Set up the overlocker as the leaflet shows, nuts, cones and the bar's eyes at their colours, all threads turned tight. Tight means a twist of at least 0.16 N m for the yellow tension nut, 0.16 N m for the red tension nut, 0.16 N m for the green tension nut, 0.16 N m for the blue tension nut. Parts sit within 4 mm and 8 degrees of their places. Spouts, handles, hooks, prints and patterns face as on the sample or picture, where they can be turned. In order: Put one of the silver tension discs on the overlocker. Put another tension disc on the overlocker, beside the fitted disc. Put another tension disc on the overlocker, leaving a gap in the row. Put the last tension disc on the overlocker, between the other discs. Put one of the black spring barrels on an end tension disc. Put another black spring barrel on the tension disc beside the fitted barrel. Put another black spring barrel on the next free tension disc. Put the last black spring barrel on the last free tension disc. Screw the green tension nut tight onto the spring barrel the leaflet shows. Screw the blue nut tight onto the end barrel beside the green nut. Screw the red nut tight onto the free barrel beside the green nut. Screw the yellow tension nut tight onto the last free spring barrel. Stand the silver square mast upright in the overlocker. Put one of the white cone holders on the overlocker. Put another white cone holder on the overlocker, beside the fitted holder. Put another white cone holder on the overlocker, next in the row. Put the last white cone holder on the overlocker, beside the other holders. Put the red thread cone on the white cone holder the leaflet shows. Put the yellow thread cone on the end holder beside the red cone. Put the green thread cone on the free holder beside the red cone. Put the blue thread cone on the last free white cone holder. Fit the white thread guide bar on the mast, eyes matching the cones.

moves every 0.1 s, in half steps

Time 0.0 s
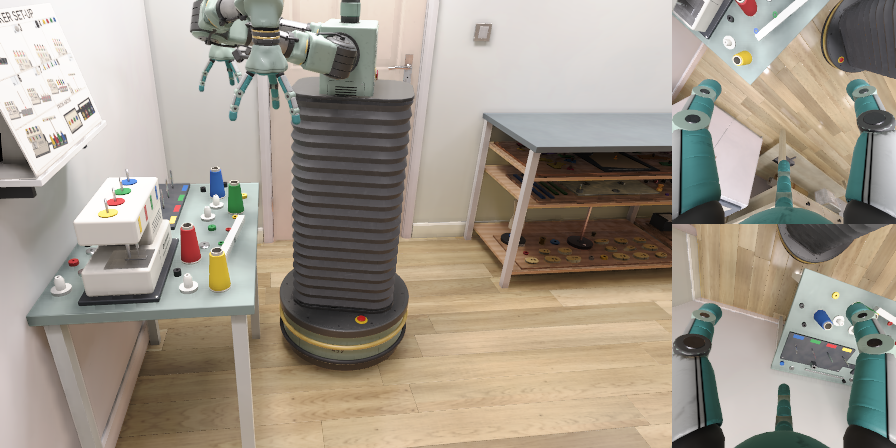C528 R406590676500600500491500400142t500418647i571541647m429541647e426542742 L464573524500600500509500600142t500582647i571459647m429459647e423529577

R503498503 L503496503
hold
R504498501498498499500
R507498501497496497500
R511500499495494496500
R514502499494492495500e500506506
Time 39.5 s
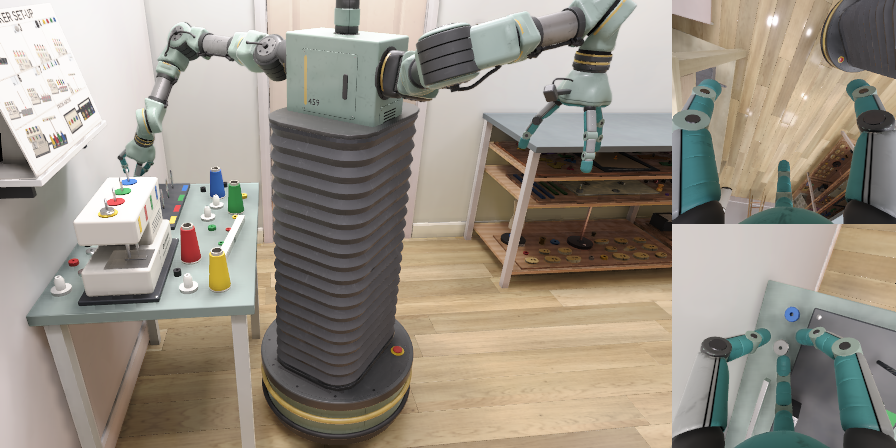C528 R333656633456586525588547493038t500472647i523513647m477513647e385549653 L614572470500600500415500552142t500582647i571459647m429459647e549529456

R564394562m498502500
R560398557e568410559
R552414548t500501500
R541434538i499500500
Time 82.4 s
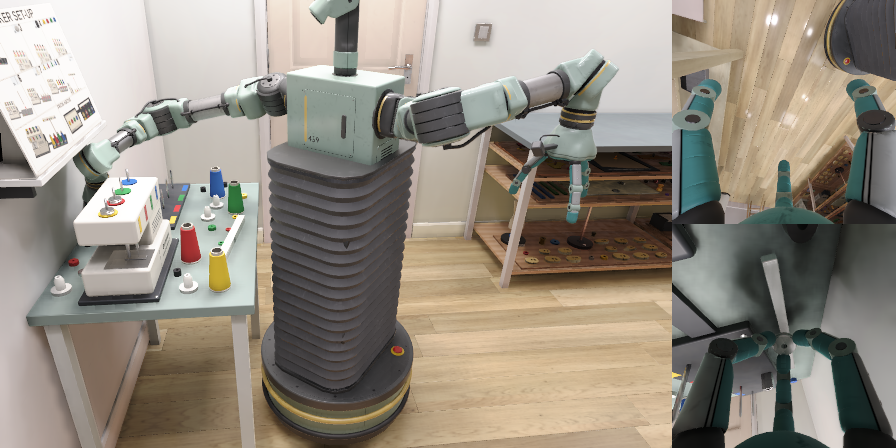C528 R335666568480590539419462546024t500480646i518509646m483509646e371601609 L615597470500600500415500552142t500582647i571459647m429459647e549554456

R506492541490486513500
R511486538489488517500
R521480533489492521500
R534466529487498522500
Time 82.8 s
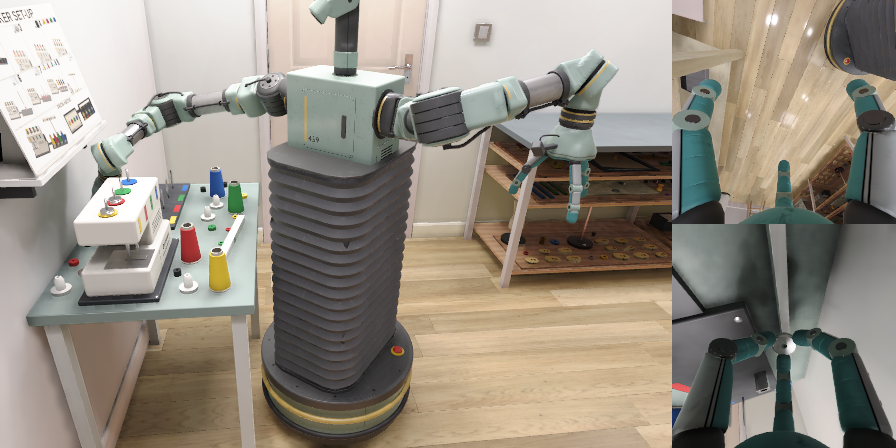C528 R336665574470589533420457542024t500480646i518509646m483509646e372597621 L615597470500600500415500552142t500582647i571459647m429459647e549554456

R547452525483506518500
R555440526479510505500
R558432531477512493500
R557430541482508487500
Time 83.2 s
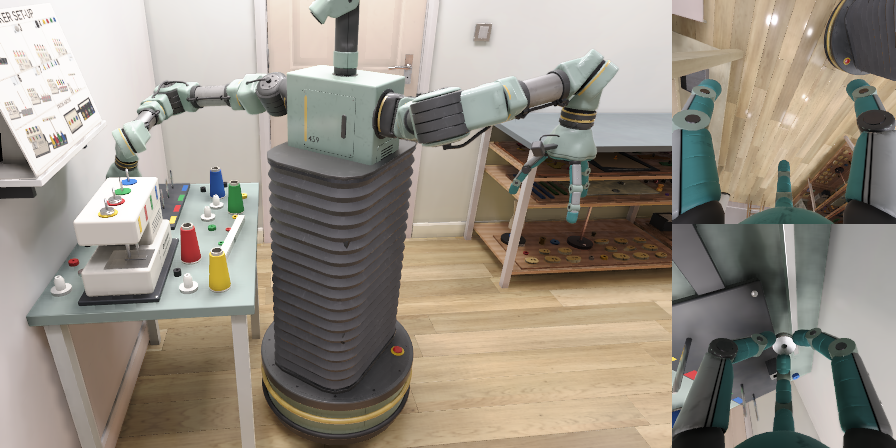C528 R344657578465591524424458549024t500480646i518509646m483509646e374590632 L615597470500600500415500552142t500582647i571459647m429459647e549554456

R556430549
R549438550
R542446545
R528464530500500500500
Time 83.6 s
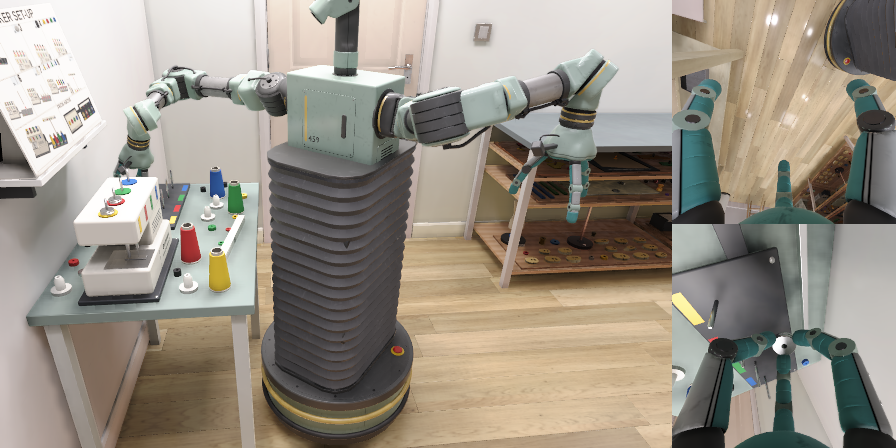C528 R352646585469593520423463553024t500480646i518509646m483509646e378581642 L615597470500600500415500552142t500582647i571459647m429459647e549554456

hold
hold
hold
hold
R502494502 L502494502
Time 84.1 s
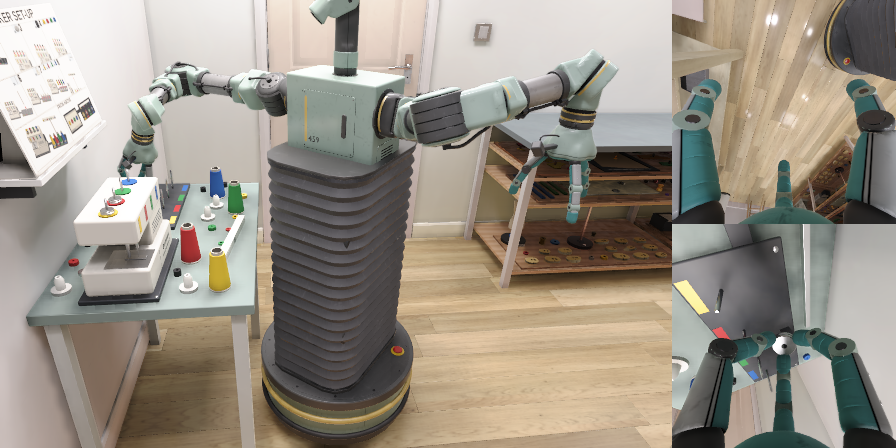C528 R354644587469593520423463553024t500480646i518509646m483509646e379579644 L614597470500600500415500552142t500582647i571459647m429459647e549554456

R502480502e498484498 L502482502e498484500
R502462502e498466498 L502462502e498466500
R500442500e498450498 L502444500e498448500
R502434500e498444498 L502434500e498440502
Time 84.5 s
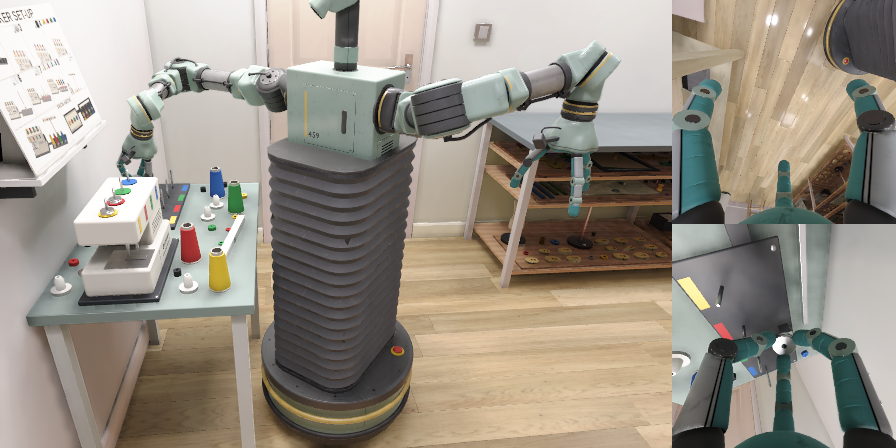C528 R354640587469593520423463553024t500480646i518509646m483509646e379575644 L614593470500600500415500552142t500582647i571459647m429459647e549550457

R502434500e498444498 L502436500e498440502
R502442500e499446496 L502444502e498446500
R502460502e499456496 L502462502e498462498
hold
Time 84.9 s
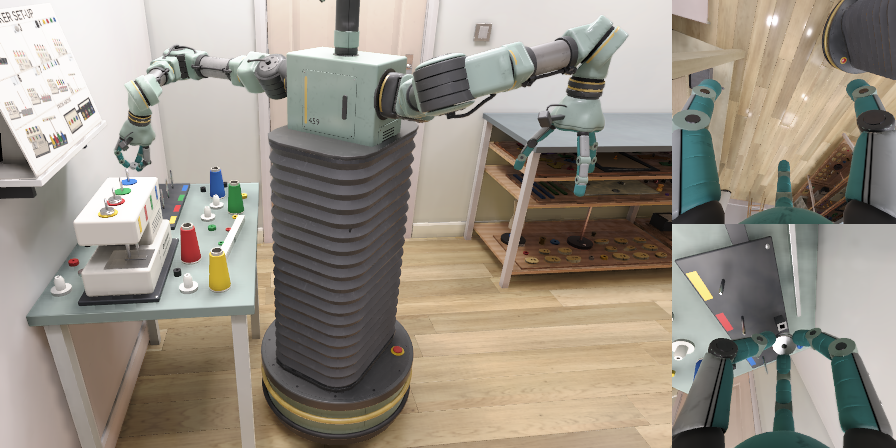C528 R354630587469593520423463553024t500480646i518509646m483509646e379566644 L614583470500600500415500552142t500582647i571459647m429459647e548540457

hold
hold
hold
Ri494498498m508496496
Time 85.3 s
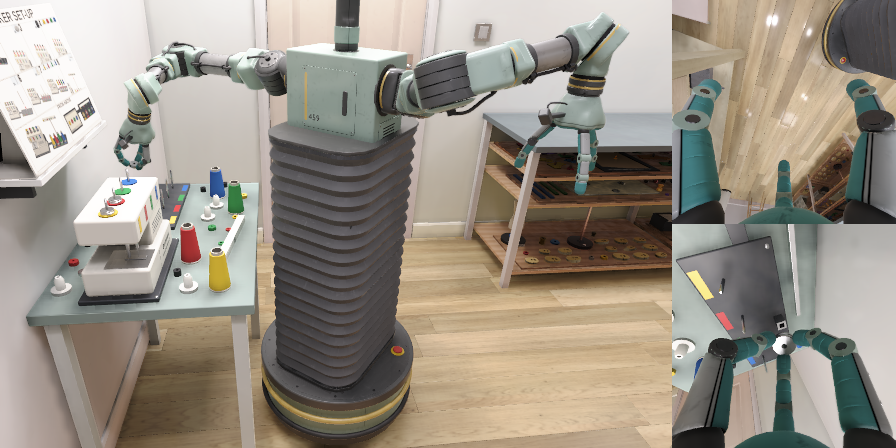C528 R354630587469593521423463553024t500480646i518509646m483509646e379564644 L614583470500600500415500552142t500582647i571459647m429459647e549539456

hold
R502494498
R508488487500494498500
R517480468499486494500
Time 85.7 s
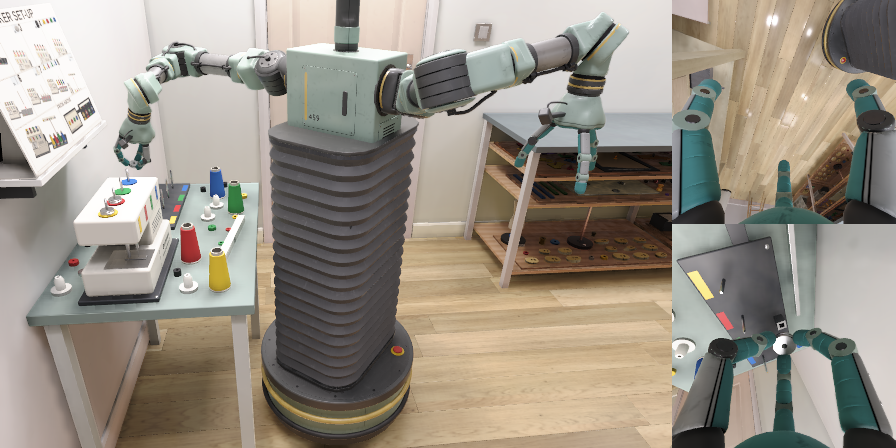C528 R354629586469593520423463552024t500480646i518510647m483510646e379564644 L614582470500600500415500552142t500582647i571459647m429459647e549539456

R526466445500476488500
R533456424498468484500
R537448410499464480500
R537444402499460478500
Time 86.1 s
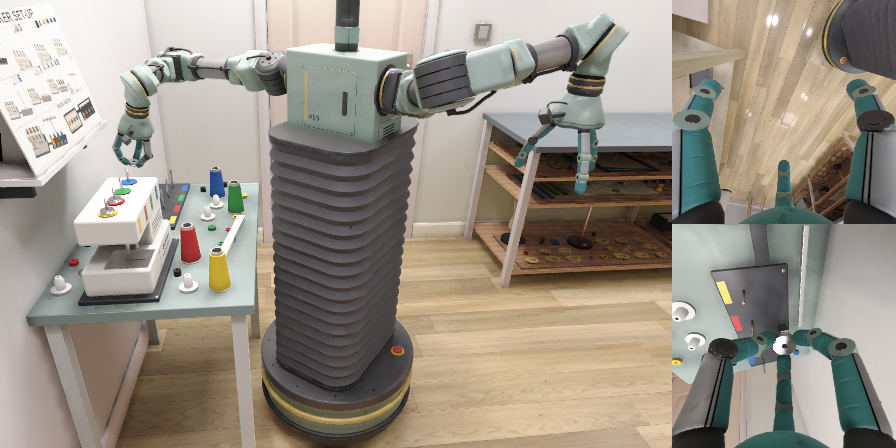C528 R359623576474595515413470540024t500480646i518510647m483510646e376569637 L614582470500600500415500552142t500582647i571459647m429459647e548539456

R537442400499460478500m506495497
R533440400497458477500e471500405
R533440400495458477500e475482407
R529440401493460479500e479462410
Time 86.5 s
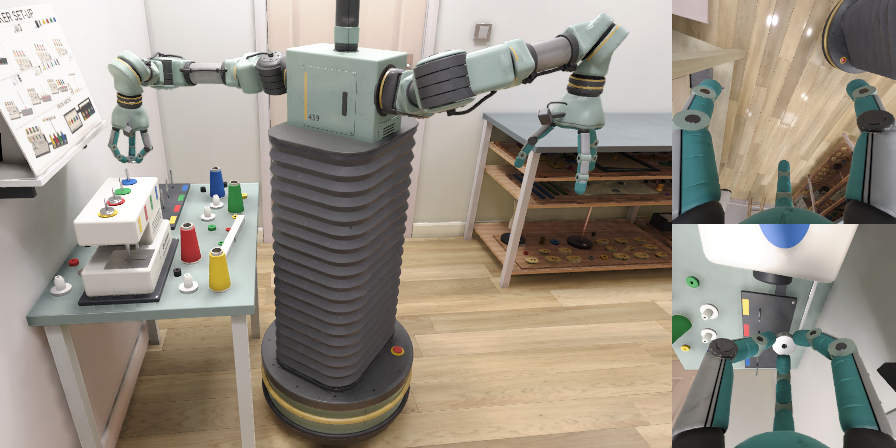C528 R364615559484598509403483518024t500480646i518510647m483509646e371570622 L614582470500600500415500552142t500582647i571459647m429459647e548539456

R527440399493460479500e482462413 L504498503
R525444401491460480500e487468411
R524458406491464480500
R522478420492468485500
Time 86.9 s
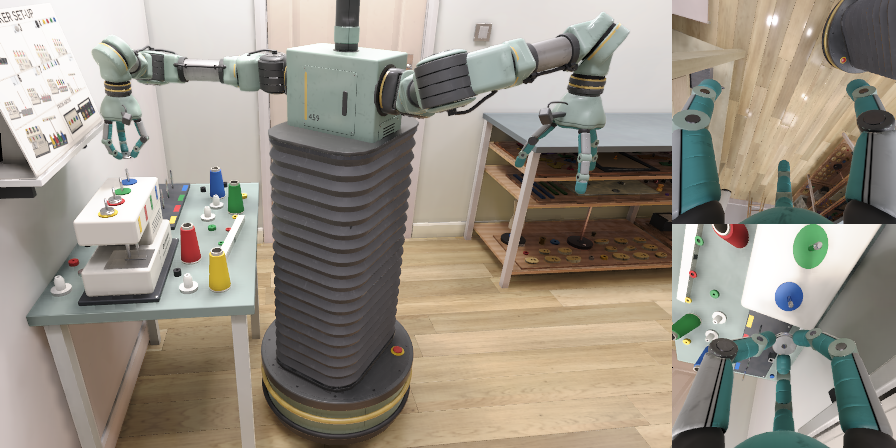C528 R369606542495600503400495496024t500480646i518510647m483509646e369565608 L615583470500600500415500552142t500582647i571459647m429459647e549539456

R516500446494478489500
R511512469
hold
R502506498498498500500
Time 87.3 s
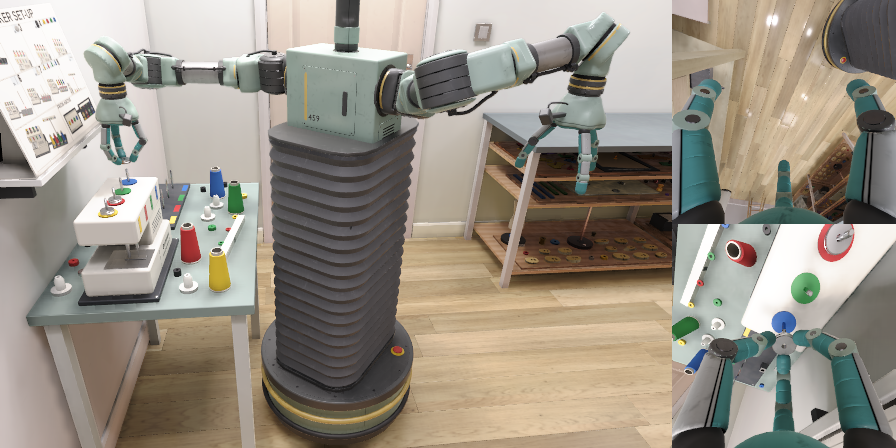C528 R371607534499600500401499487024t500480646i518510647m483509646e368566603 L615583470500600500415500552142t500582647i571459647m429459647e549539456

hold
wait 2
R502498502
R504502503
R504506501
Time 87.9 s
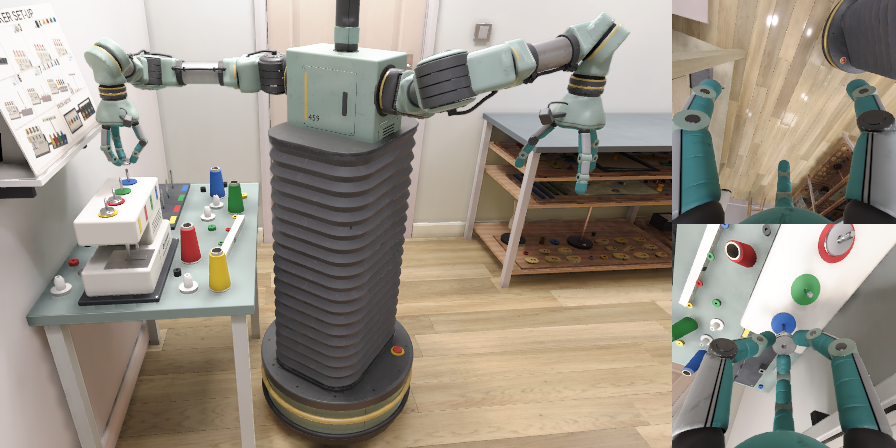C528 R371607534499600499401499486024t500480646i518510647m483509646e368567603 L615583470500600500415500552142t500582647i571459647m429459647e549539456

R504510501
R504512501
R502512502
R502512502
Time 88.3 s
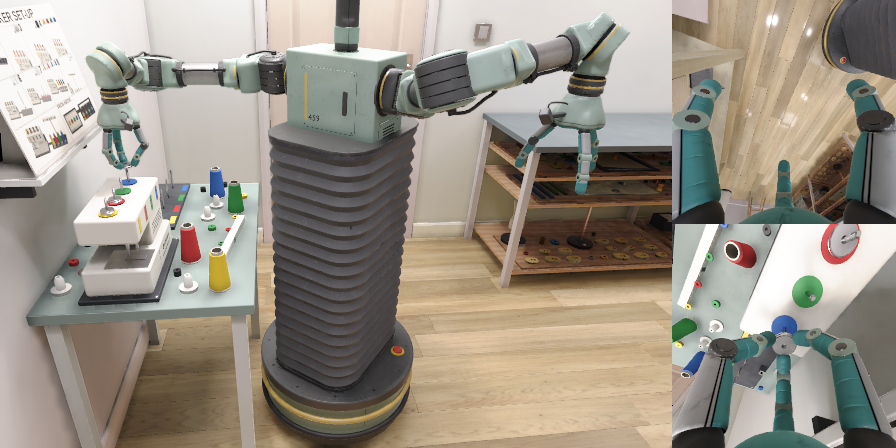C528 R371610534499600500401499486024t500480646i518510647m483509646e369568603 L615582470500600500415500552142t500582647i571459647m429459647e549539456

R500512502
R502512502t499505498i495496498m507497498
R502512502
R502512502
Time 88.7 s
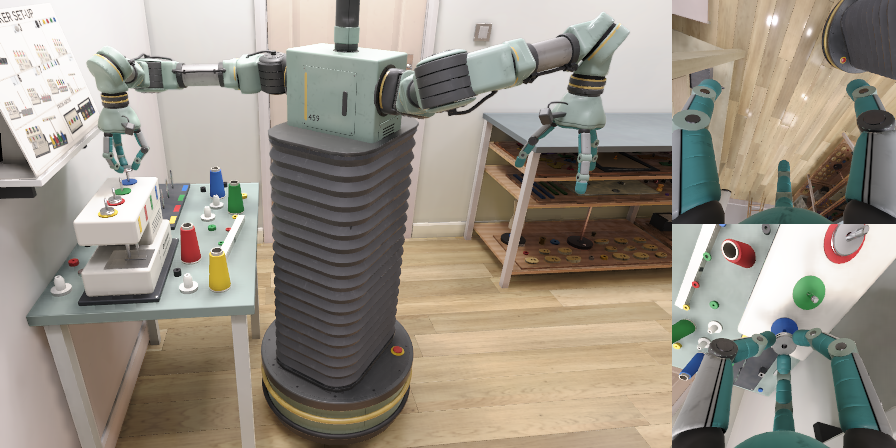C528 R371612534499600499401499486024t500481646i518509647m483510647e369569603 L615582470500600500415500552142t500582647i571459647m429459647e549539456

R502512502m507495497
R502512502
R502512502
R502496502
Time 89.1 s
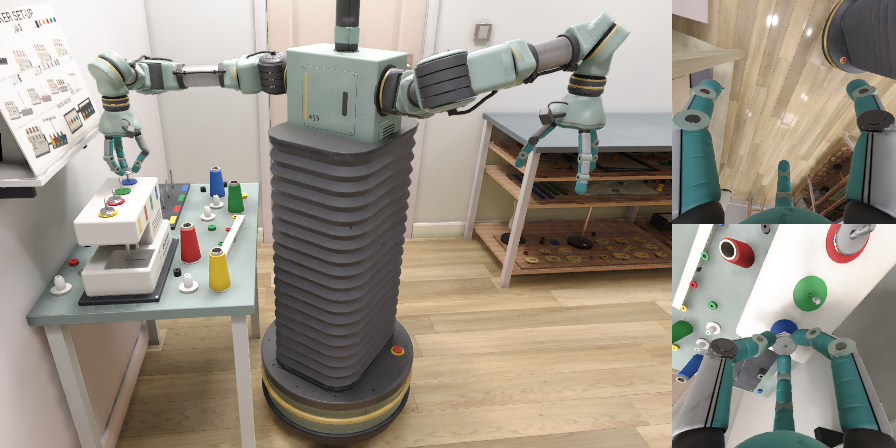C528 R371614534499600499401499486023t500481646i519509647m483510646e369570603 L615582470500600500415500552142t500582647i571459647m429459647e549539456

Ri494498497
hold
hold
R502498502
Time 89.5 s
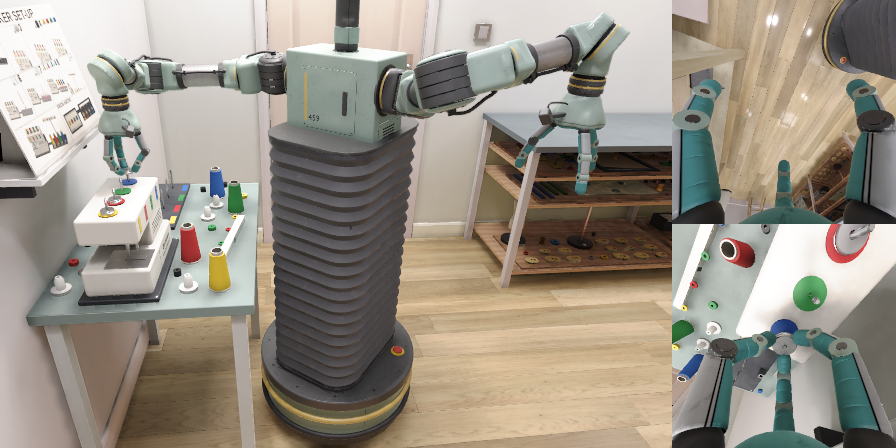C528 R371613534499600499401499486024t500481646i518509646m483510647e369570603 L615583470500600500415500552142t500582647i571459647m429459647e549539456

hold
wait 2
R500498500
R500500502
R500506502
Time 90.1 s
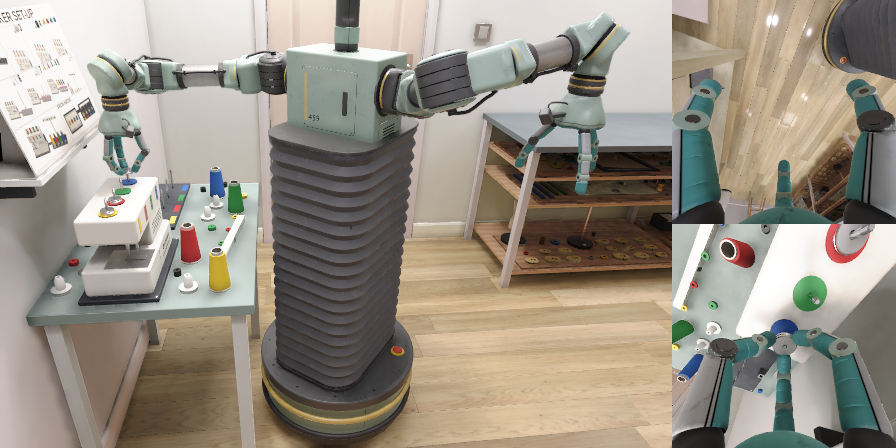C528 R371613534499600499401499486024t500481646i518510646m483510647e369570603 L615582470500600500415500552142t500582647i571459647m429459647e549539456

R500510502
R502498502
hold
R500496502
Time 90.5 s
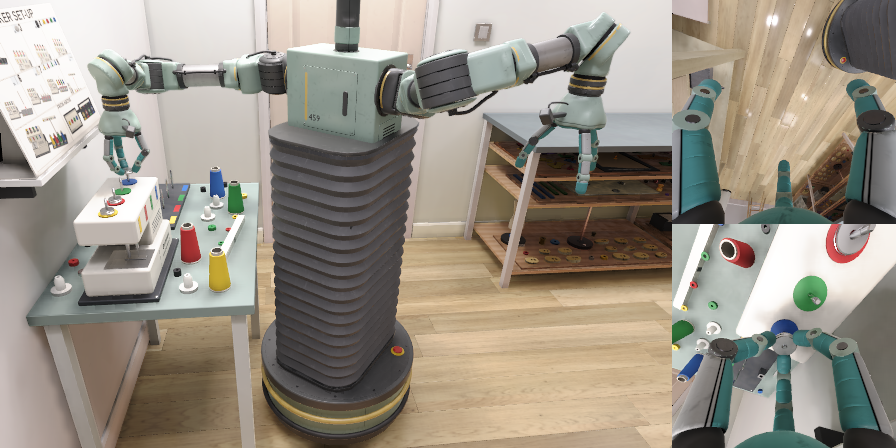C528 R371614534499600499401499486024t500481646i518510646m483510647e369570603 L615583470500600500415500552142t500582647i571459647m429459647e549539456

hold
hold
hold
hold
Ri495498499m507495496
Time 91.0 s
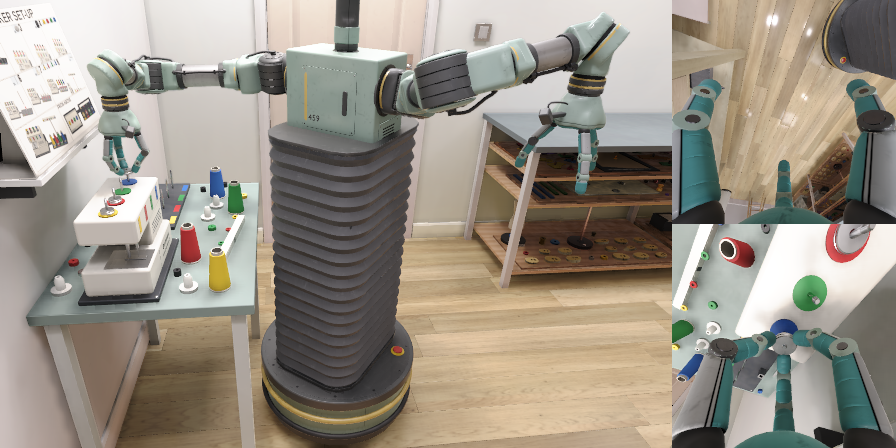C528 R371614534499600499401499486024t500481646i518510646m483510647e369570603 L615582470500600500415500552142t500582647i571459647m429459647e549539456

R502494500
R502496500
R502502500
R502508502
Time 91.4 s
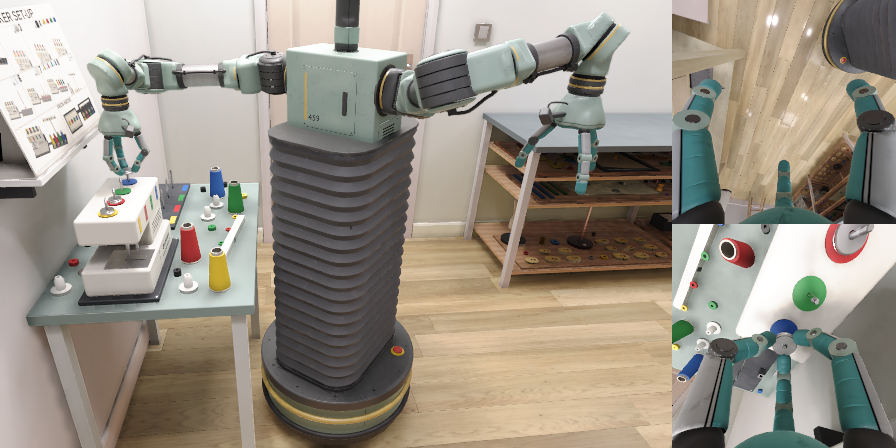C528 R371613534499600499401499486024t500481646i519510647m483510646e369570603 L615582470500600500415500552142t500582647i571459647m429459647e549539456

R502512502
R502496502
hold
hold
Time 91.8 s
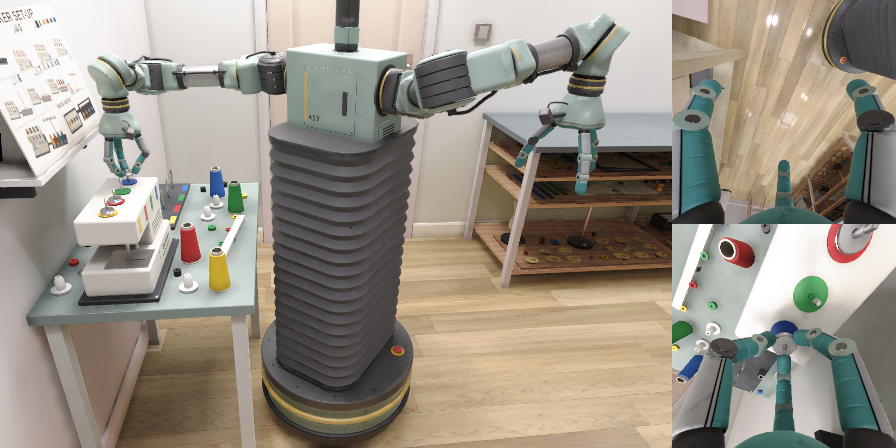C528 R371614534499600499401499486024t500481646i518510647m483510646e369570603 L615582470500600500415500552142t500582647i571459647m429459647e549539456

hold
hold
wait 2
R501496504
hold
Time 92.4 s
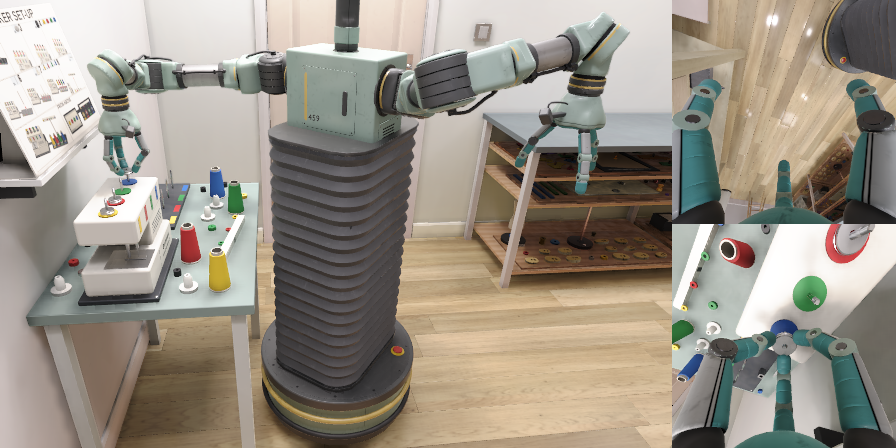C528 R371613534499600499401499486024t500481646i518510647m483510646e369570603 L615582470500600500415500552142t500582647i571459647m429459647e549539456

R499500506
R499506504
R500510502
R502498502
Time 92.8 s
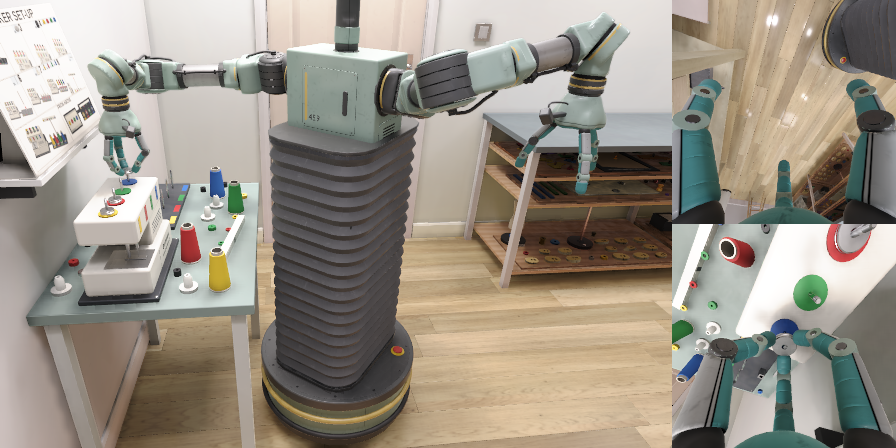C528 R371614534499600499401499486024t500481646i519510647m483510646e369570604 L615583470500600500415500552142t500582647i571459647m429459647e549539456

hold
hold
hold
hold
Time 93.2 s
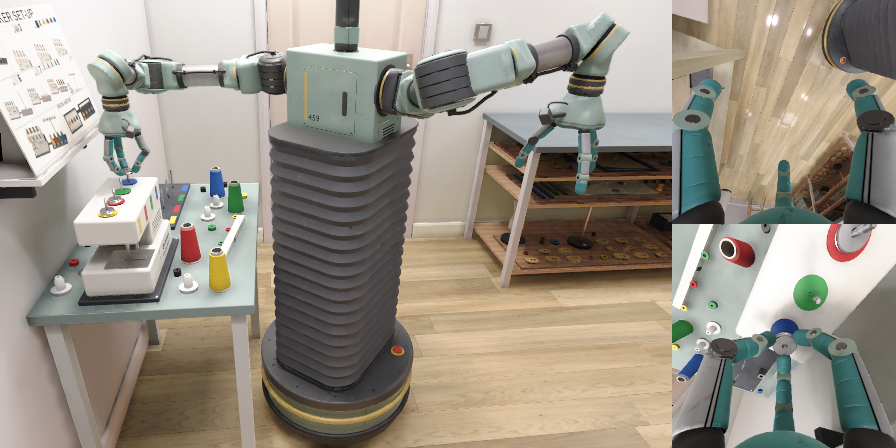C528 R371614534499600499401499486024t500481646i519510647m483510646e369570604 L615582470500600500415500552142t500582647i571459647m429459647e549539456

hold
Ri493498497
R502496502
R502494502
R502496502
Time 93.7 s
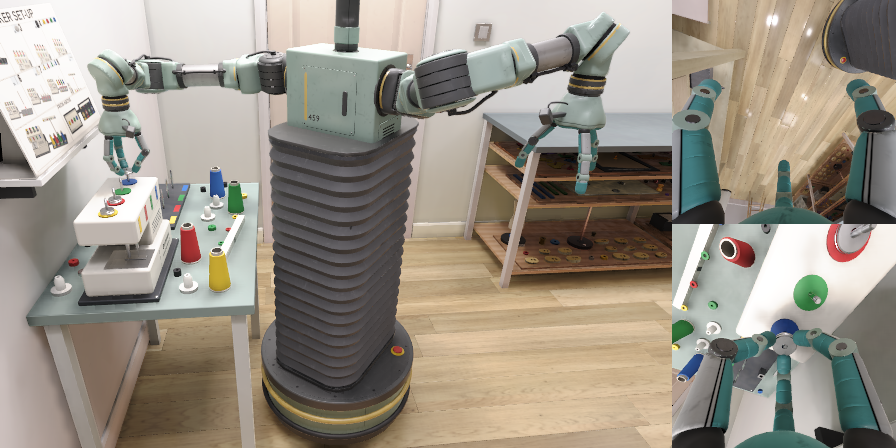C528 R371614534499600499401499486024t500481646i518510646m483510646e369570604 L615582470500600500415500552142t500582647i571459647m429459647e549539456

R502502502
R502508502
R502512502
R502496502
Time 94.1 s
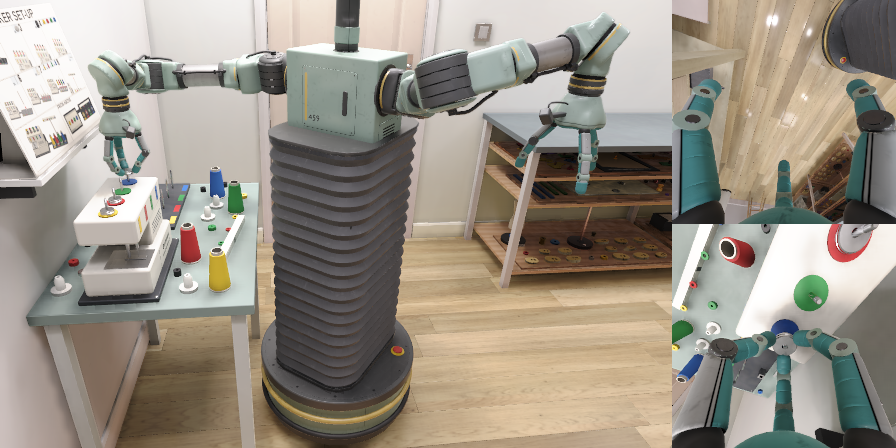C528 R371615534499600499401499486024t500481646i518510646m483510646e369570604 L615583470500600500415500552142t500582647i571459647m429459647e549539456

hold
hold
hold
hold
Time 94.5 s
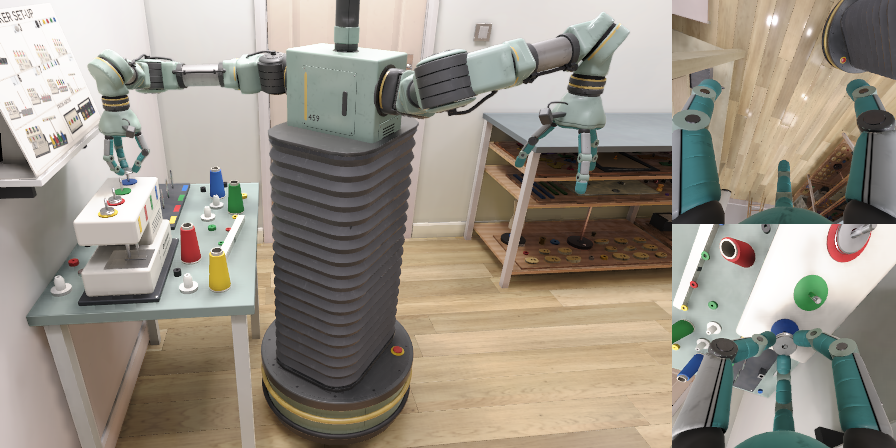C528 R371614534499600499401499486024t500481646i518510646m483510646e369570604 L615582470500600500415500552142t500582647i571459647m429459647e549539456

hold
hold
R500496500
hold
R500500500
